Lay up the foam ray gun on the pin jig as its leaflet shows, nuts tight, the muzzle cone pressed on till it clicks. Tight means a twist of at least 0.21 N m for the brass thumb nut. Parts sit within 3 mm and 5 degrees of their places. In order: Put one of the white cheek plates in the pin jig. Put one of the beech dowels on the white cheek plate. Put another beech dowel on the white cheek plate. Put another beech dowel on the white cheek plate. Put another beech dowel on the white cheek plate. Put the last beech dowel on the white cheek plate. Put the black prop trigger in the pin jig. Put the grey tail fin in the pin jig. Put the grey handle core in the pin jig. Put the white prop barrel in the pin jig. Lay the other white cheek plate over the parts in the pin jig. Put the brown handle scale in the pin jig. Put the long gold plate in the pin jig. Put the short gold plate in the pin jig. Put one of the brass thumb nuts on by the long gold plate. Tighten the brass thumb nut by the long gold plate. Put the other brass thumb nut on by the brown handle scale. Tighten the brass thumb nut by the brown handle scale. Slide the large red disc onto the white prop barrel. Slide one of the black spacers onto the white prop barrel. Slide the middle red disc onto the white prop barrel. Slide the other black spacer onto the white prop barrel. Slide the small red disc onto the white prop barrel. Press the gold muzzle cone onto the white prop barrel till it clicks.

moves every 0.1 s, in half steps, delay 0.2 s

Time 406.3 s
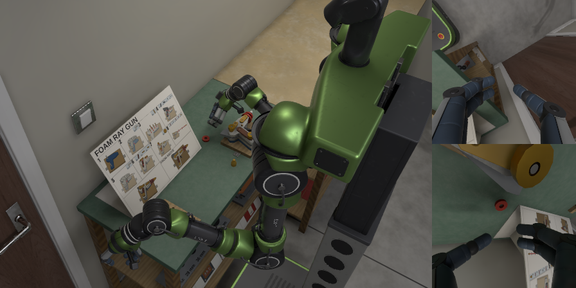C547 R502802557454586478513482403036t500473630i512526631m488527630e593775500 L438787396474597503411478461030t500524646i512476646m488477646e546775401

R483548481547422451500
R488538486540432458500
R495522491527456472500
R499510496
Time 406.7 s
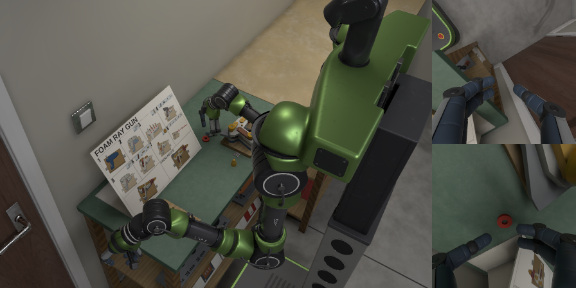C547 R499812553491599492556498417036t500473630i512526631m488527630e587774502 L438787396474597503411478461030t500524646i512476646m488477646e546775401

R502502498505492497500
hold
hold
R502500500
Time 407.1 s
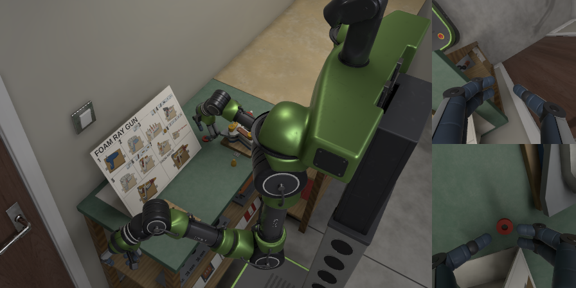C547 R499814553500600500568500426036t500473630i512526631m488527630e586774502 L438787396474597503411478461030t500524646i512476646m488477646e546775401

R502508500
R502524500
R502534498
R502532500
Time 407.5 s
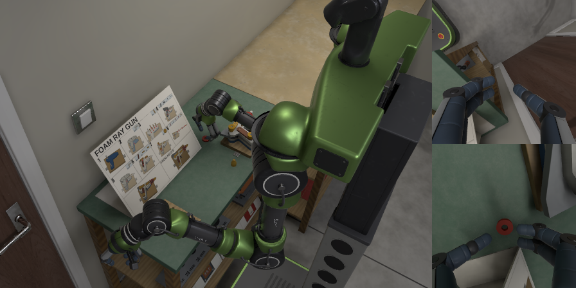C547 R499814553500600500568500426036t500473630i512526631m488527630e587774502 L438787396474597503411478461030t500524646i512476646m488477646e546775401

R502524498
R500512500500500502500
hold
hold
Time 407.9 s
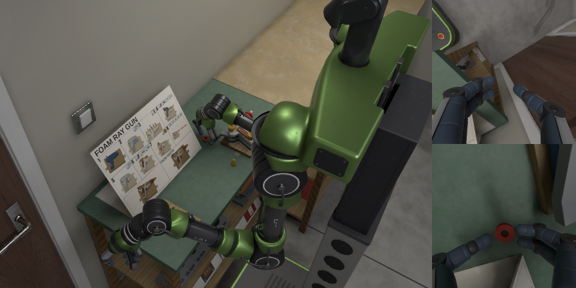C547 R499820553500600500568500426036t500473630i512526631m488527630e587774501 L438787396474597503411478461030t500524646i512476646m488477646e546775401

hold
hold
hold
R502498500
R504498501
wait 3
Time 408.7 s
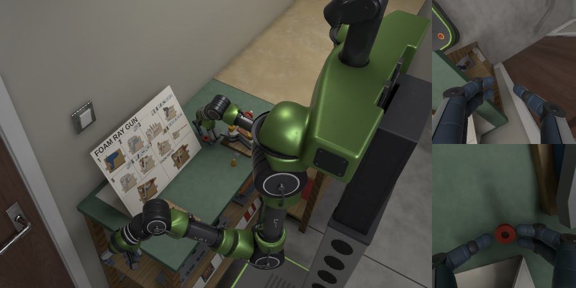C547 R499820553500600500568500426036t500473630i512526631m488527630e588774501 L438787396474597503411478461030t500524646i512476646m488477646e546775401

Rt500505500i500496500m500496500
Ri500495500m500495500
Rt500505500i500495500m500495500
Rt500505500i500495500m500495500
Rt500505500i500495500m500495500
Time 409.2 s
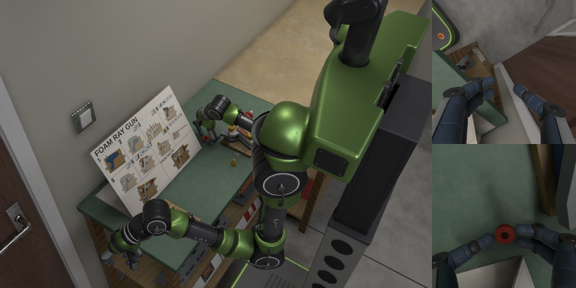C547 R499820553500600500568500426029t500477630i512523631m488523630e588774501 L438787396474597503411478461030t500524646i512476646m488477646e546775401

Rt500505500i500495500m500495500
Rt500500499i500499500m500495500
Rt500502498i500499499m500499499
R502500500t500503499i500498499m500499499
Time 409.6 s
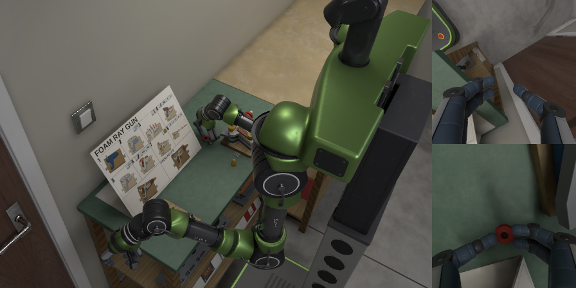C547 R499820553500600500568500426020t500482630i512519631m488518631e588774501 L438787396474597503411478461030t500524646i512476646m488477646e546775401

R502492500t500502499i500499499
R502484500t500502499i500498499
R502472500t500502499
R502466500
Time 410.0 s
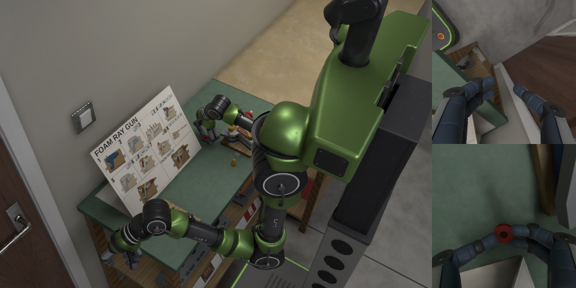C547 R499819553500600500568500426019t500482629i512519631m488518630e587774501 L438787396474597503411478461030t500524646i512476646m488477646e546775401

R500472500
hold
R502494498
hold
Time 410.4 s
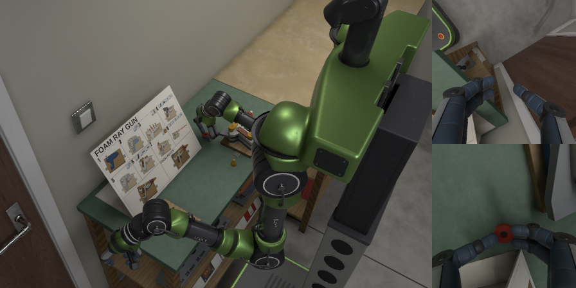C547 R499815553500600500568500426019t500482629i512519631m488518630e587774502 L438787396474597503411478461030t500524646i512476646m488477646e546775401

hold
hold
R503488505490518510500
R507476509480538523500
R511466518469562535500
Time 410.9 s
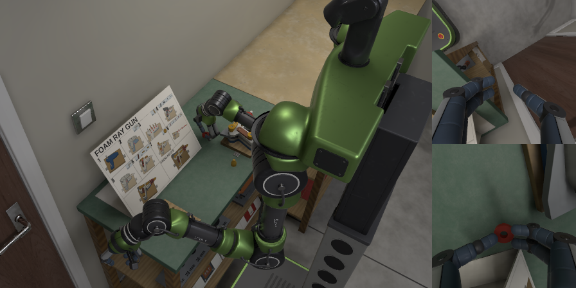C547 R499814553499600500567500426019t500482629i512519631m488518630e587774502 L438787396474597503411478461030t500524646i512476646m488477646e546775401

R516460525462576544500
R518458534457586549500
R520458536457588551500
R520460538455590549500
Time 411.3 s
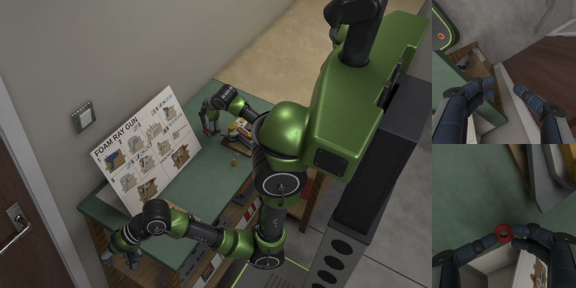C547 R500809556476596486537496407019t500482629i512519631m488518630e591775501 L438787396474597503411478461030t500524646i512476646m488477646e546775401

R520462536453588549500
R520464536451588548500t500503499i500497499
R518466534451588550500
R518466534451588550500
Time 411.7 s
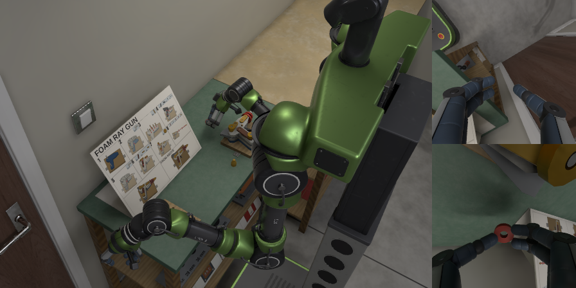C547 R502802562440579484490473404018t500482629i512519631m488518630e597775498 L438787396474597503411478461030t500524646i512476646m488477646e546775401

R519468532449588548500
R519470530447586548500
R520474528445586547500
R520476524443586547500
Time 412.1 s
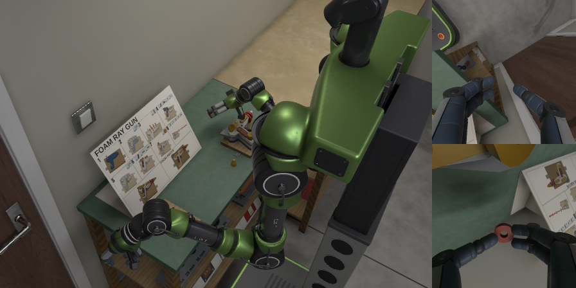C547 R504796568416555502459439432018t500483629i512519631m488518630e602775494 L438787396474597503411478461030t500524646i512476646m488477646e546775401

R519480522443586547500
R519482518441584547500
R522484514439584546500t500502499
R525486510438582544500
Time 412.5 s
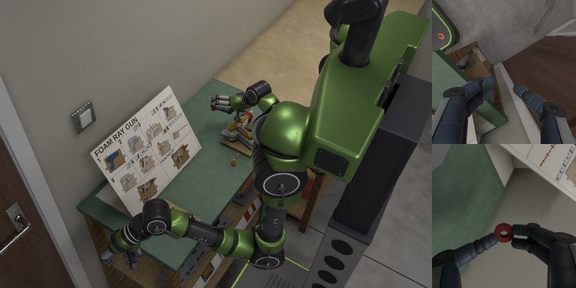C547 R507791573412536532457412480018t500483629i512519631m488518630e605775489 L438787396474597503411478461030t500524646i512476646m488477646e546775401

R525490508438582542500
R525492506436582542500
R528496503434584539500
R531500497434584539500
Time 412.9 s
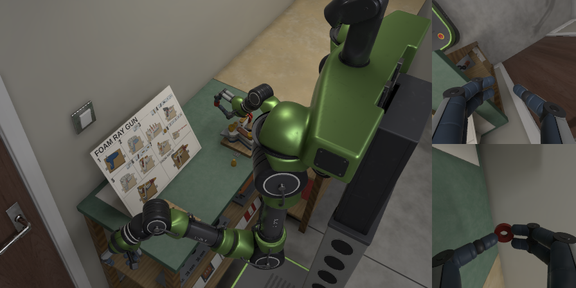C547 R511789576427532560484406530018t500483629i512519631m488518630e608775487 L438787396474597503411478461030t500524646i512476646m488477646e546775401

R534502494433584537500
R536504490431582535500
R538506490431582533500
R541508489430582530500
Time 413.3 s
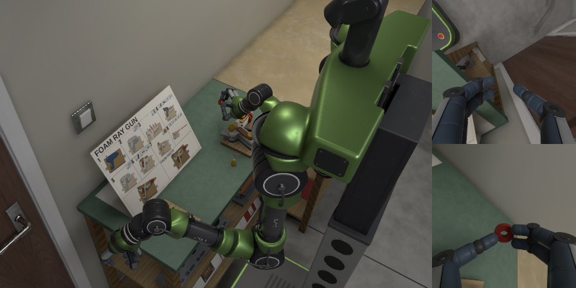C547 R517789576453545576528426561018t500483629i512519631m488518630e608775488 L438787396474597503411478461030t500524646i512476646m488477646e546775401

R541512487430584528500
R544514483430584526500
R546516480429584524500
R548518480429584524500i500498499
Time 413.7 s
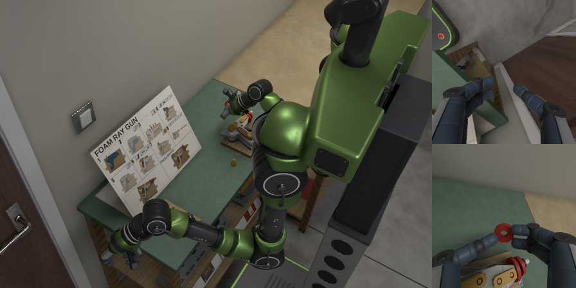C547 R524792574479570568569461561018t500483629i512519631m488518630e605775490 L438787396474597503411478461030t500524646i512476646m488477646e546775401

R548518480429586522500
R546522482428586518500
R544522483428584516500
R535520488434578515500
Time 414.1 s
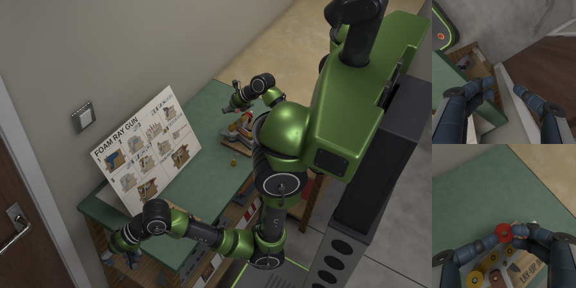C547 R532795570496592540596493527018t500483629i512519631m488518630e603775492 L438787396474597503411478461030t500524646i512476646m488477646e546775401

R526518492443566512500
R515518495462544508500
R509516497
R505512497
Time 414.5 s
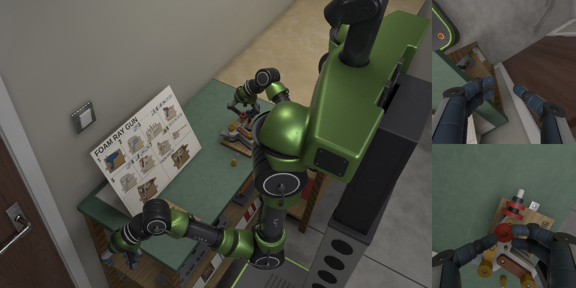C547 R538799568497600504599503484018t500483629i512519631m488518630e600775495 L438787396474597503411478461030t500524646i512476646m488477646e546775401

R502506498
hold
hold
hold
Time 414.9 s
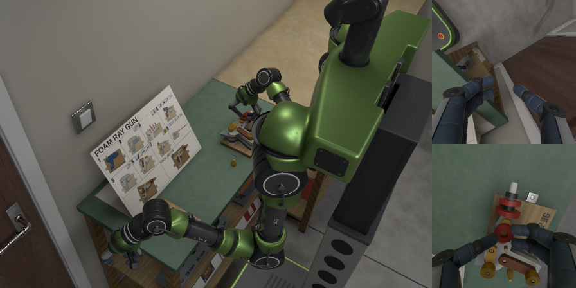C547 R538801567497600499598503478018t500483629i512519631m488518630e600775495 L438787396474597503411478461030t500524646i512476646m488477646e546775401

hold
hold
R502502498
hold
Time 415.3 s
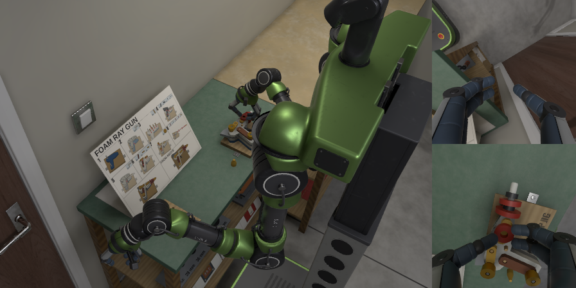C547 R538801567497600499598503479018t500483629i512519631m488518630e600775495 L438787396474597503411478461030t500524646i512476646m488477646e546775401

hold
Ri500497499
Rt500501500i500499500
Rt500500501i500499500m500499500
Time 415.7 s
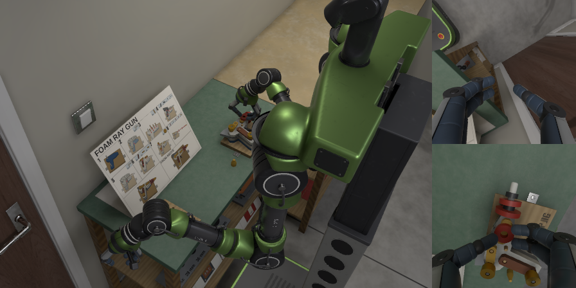C547 R538801567497600499598503479018t500483629i512519631m488518630e600775495 L438787396474597503411478461030t500524646i512476646m488477646e546775401

Rt500498500i500502500m500502500
Rt500497500i500503500m500503500
Rt500495500i500505500m500505500
Rt500492500i500507500m500507500
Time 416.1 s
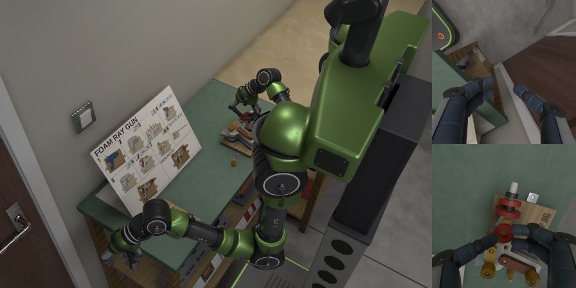C547 R538801567497600499598503479020t500482629i512520631m488518630e600775495 L438787396474597503411478461030t500524646i512476646m488477646e546775401

Rt500493500m500506500
hold
hold
Rt500499501
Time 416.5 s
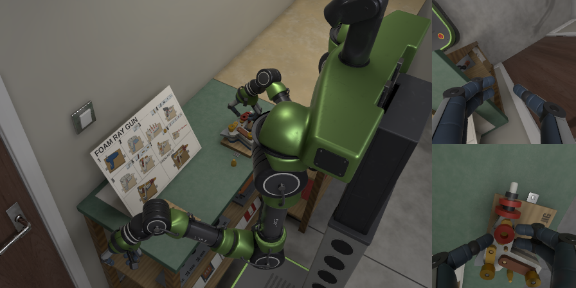C547 R538802567497600499598503479035t500474629i512526631m488525630e600775495 L438787396474597503411478461030t500524646i512476646m488477646e546775401

R500500500509502495500
R502500502523502486500
R502500502539502476500
R502500502548502470500
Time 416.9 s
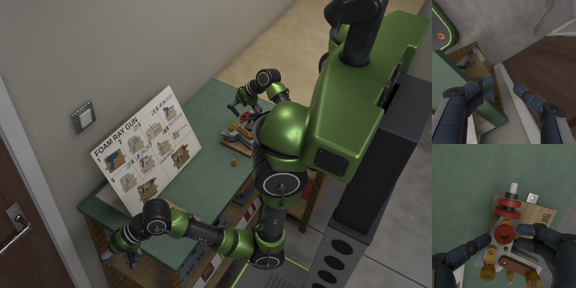C547 R538802568500600504598501478037t500472630i512527631m488526630e601775494 L438787396474597503411478461030t500524646i512476646m488477646e546775401

R502502500552502469500
R502502502554504469500
R504502503552504469500
R503502505550502470500
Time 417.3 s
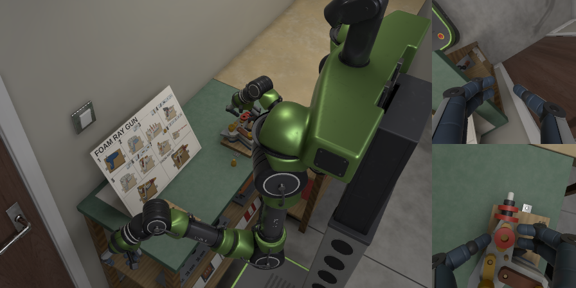C547 R539802569518593532596490475037t500472630i512527631m488526630e606775490 L438787396474597503411478461030t500524646i512476646m488477646e546775401

R502502502541502477500
R502500502525500486500
hold
hold
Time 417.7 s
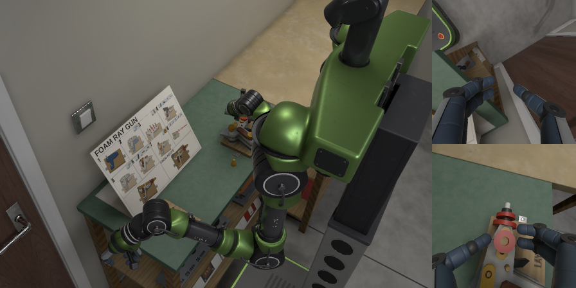C547 R539802570531579553594483470037t500472630i512527631m488526630e609775489 L438787396474597503411478461030t500524646i512476646m488477646e546775401

hold
hold
R500500498
R501500496
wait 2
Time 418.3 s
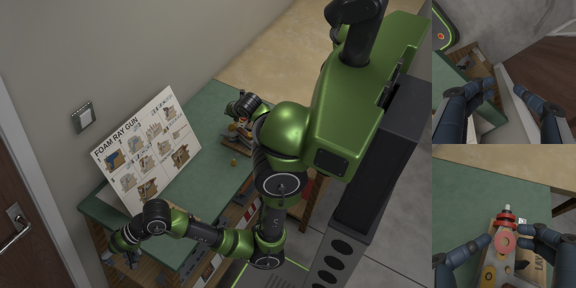C547 R539802570532578554594482470037t500472630i512527631m488526630e609775489 L438787396474597503411478461030t500524646i512476646m488477646e546775401

hold
Rt500505500i500496500m500496500
Ri500495500m500495500
Rt500505500i500495500m500495500
Rt500504500i500495500m500495500
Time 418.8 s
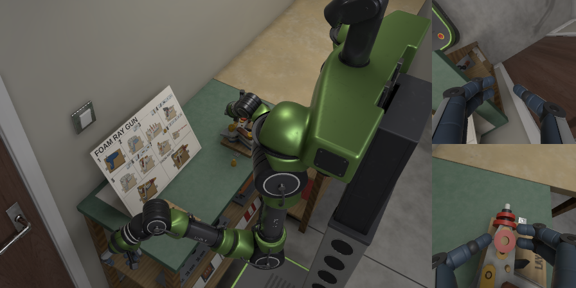C547 R539802570532578554594482470031t500476630i512524631m488524630e609775489 L438787396474597503411478461030t500524646i512476646m488477646e546775401

Rt500502499i500499500m500499500
Rt500504498i500499499m500498499
Rt500505497i500498498m500496498
hold
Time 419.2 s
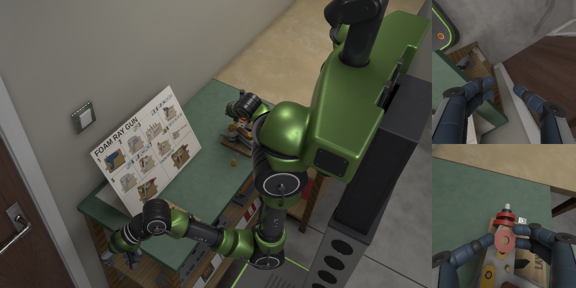C547 R539802570532578554594482470026t500478629i512521631m488522631e609775489 L438787396474597503411478461030t500524646i512476646m488477646e546775401

R502496500498500502500t500505498i500497499m500494498
R505484507486502508500
R509472516471504515500
R520474534451506526500i500499500m500493497
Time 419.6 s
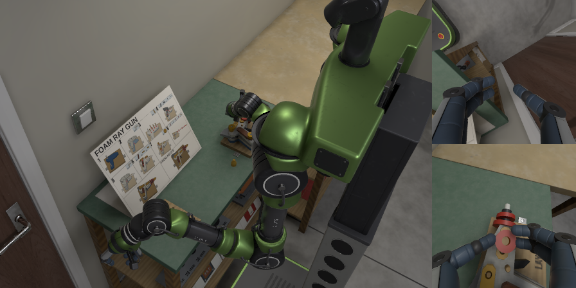C547 R539802570531580552594483471022t500481628i512518629m488522631e609775489 L438787396474597503411478461030t500524646i512476646m488477646e546775401

R530484550435506535500
R539496566421506543500
R542506572414506548500
R542516572408506551500
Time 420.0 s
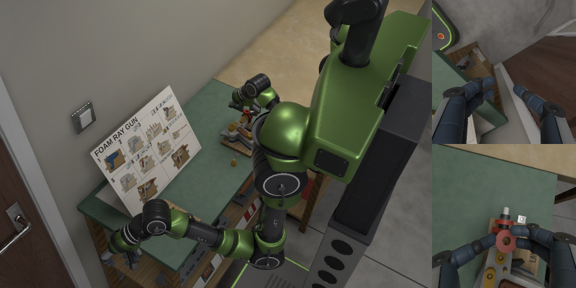C547 R543800576516597520595490471022t500481628i512517629m488522631e599775496 L438787395474597503411478461030t500524646i512476646m488477646e546775401

R541526566403508554500
R534538551403508554500
R525546533408508551500
R512544512419508545500
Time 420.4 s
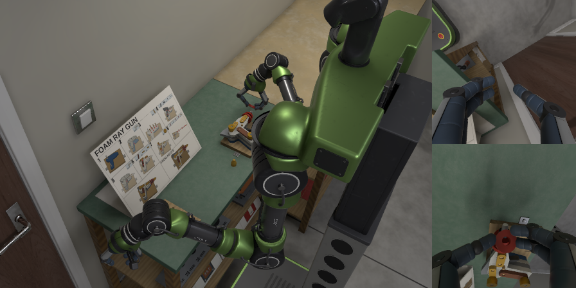C547 R548805587486593465595503469022t500481628i512517629m488522631e594772519 L438787396474597503411478461030t500524646i512476646m488477646e546775401

R503538496433506537500
R499524492457504523500
R499512492
Rt500503500m500492496
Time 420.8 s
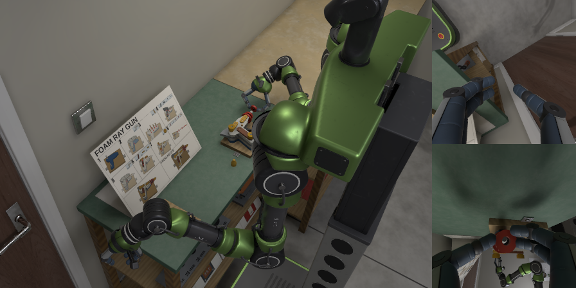C547 R549811587466564432592510463022t500481628i512517629m488522631e596767534 L439787396474597503411477461030t500524646i512476646m488477646e546775401

hold
hold
hold
hold
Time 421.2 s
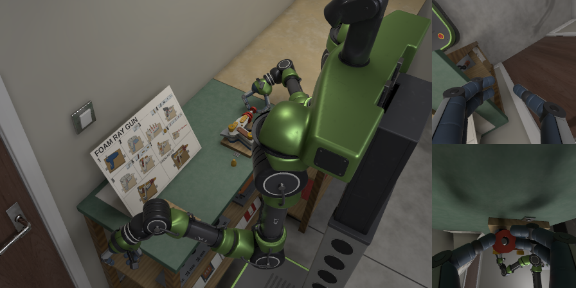C547 R549811587465562430592510463022t500480630i512517629m488522630e596767534 L438787396474597503411477461030t500524646i512476646m488477646e546775401

R500498498
hold
R499496496
hold
R500498498
hold
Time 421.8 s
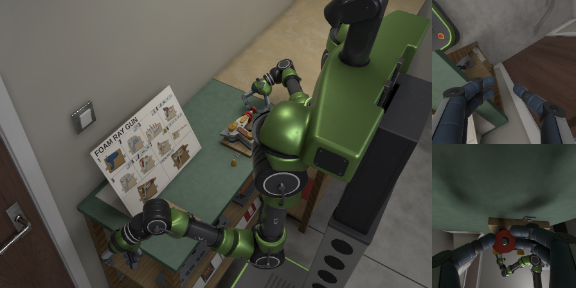C547 R549811587465563430592510463022t500480630i512517629m488522630e596767534 L438787396474597503411477461030t500524646i512476646m488477646e546775401

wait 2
R499498494502502498500
R496498489505502497500
R494498487
R492498486
